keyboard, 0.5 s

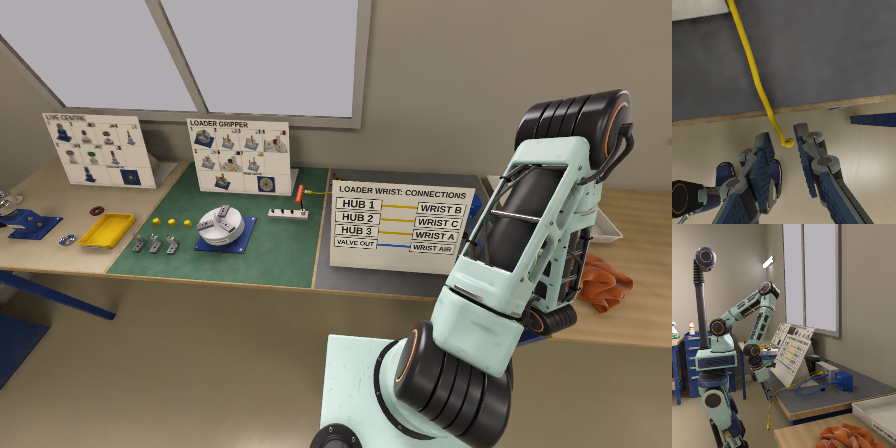R 417 731 219, -1 95 30, 100 -1 6, 24. Base. Camera 1559, 0 79 62, 100 0 0

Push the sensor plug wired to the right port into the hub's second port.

> f7 w3 x24
